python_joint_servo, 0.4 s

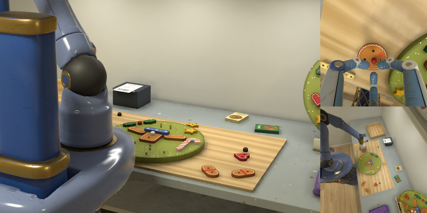R joints -66 43 -40 117 47 37 84, 401 225 52, 0 1 -100, -1 -100 -1, 22, tips 0 -19 133, 16 9 132, -17 10 132. Torso joints 541. Base. Camera -1008 -715 650, 86 41 -30, 43 -90 2
arm.servo_j([-1.147, 0.753, -0.694, 2.040, 0.824, 0.644, 1.471])
arm.gripper.move(0.022)
arm.move_thumb(0.000, -0.019, 0.133)
arm.move_index(0.016, 0.009, 0.132)
arm.move_middle(-0.017, 0.010, 0.132)
torso.move(0.541)
base.move(0.000, 0.000, 0.000)

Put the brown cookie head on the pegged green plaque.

arm.servo_j([-1.139, 0.767, -0.685, 2.038, 0.835, 0.636, 1.472])
arm.gripper.move(0.023)
arm.move_thumb(0.000, -0.020, 0.132)
arm.move_index(0.017, 0.010, 0.133)
arm.move_middle(-0.017, 0.010, 0.133)
